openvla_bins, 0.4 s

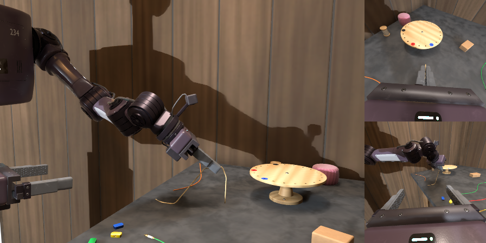R -251 106 624, 74 -1 68, 68 9 -73, 110. L 76 107 762, 76 64 13, 5 14 -99, 2. Camera 1101, 0 -99 -14

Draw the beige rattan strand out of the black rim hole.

128 128 128 128 128 128 255 128 128 128 128 128 128 63
